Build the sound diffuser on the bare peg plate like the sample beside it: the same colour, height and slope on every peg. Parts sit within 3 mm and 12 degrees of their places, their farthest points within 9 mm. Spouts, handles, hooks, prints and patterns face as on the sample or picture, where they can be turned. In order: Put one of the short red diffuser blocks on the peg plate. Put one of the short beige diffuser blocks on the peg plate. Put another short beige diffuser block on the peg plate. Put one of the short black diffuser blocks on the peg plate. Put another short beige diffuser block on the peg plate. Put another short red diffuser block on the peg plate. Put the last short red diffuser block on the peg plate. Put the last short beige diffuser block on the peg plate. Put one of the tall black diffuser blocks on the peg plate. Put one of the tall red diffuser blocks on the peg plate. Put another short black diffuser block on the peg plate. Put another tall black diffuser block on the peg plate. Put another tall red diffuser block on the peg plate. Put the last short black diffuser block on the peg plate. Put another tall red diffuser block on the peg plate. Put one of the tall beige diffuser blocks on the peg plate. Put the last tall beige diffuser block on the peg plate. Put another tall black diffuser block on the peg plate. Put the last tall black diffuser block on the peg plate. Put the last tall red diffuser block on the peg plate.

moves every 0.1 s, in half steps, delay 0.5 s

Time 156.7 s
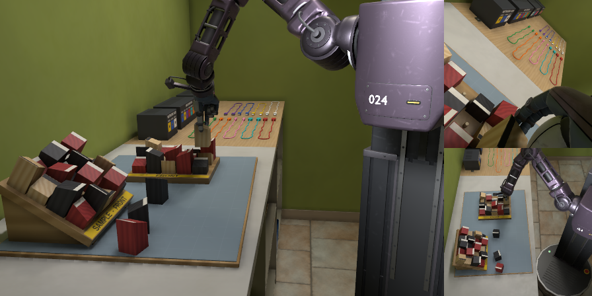C515 R488563541499600502515498599034t512516604i520563605m506563605r491536547l482535542e521462526

R499532496
R500524498
R502524498
R502526498
R500528498
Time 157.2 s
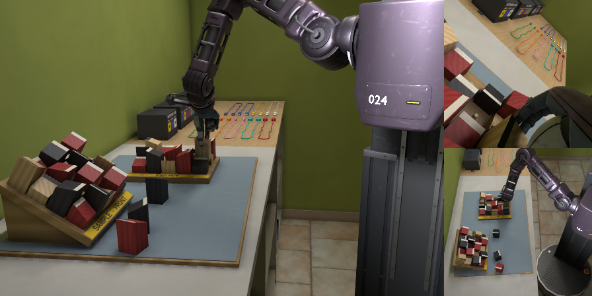C515 R488572541499600502515498599034t512516604i520563605m506563605r491536547l482535542e515470527

R500522498
hold
R502512498
hold
hold
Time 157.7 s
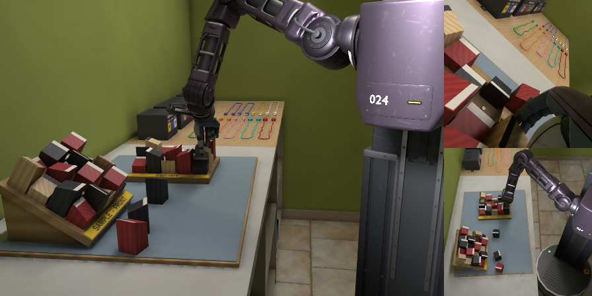C515 R488577541499600502515498599034t512516604i520562605m506563605r491536547l482535542e513474527

R500508498t502517497i500492499m499492498
R500504498t500501500i500500501m500499500
R500502498t500498500i500502500m500502500
R500498498t500496500i500504500m500504500
Rt501491499i500509499m500509500r500500501l500500501
R502492498t501492500i500507500r501497503l500498504
R504482497498500500500t501496500m500503500r500498505l500499503
R501468496t501500501r500499503l501499505
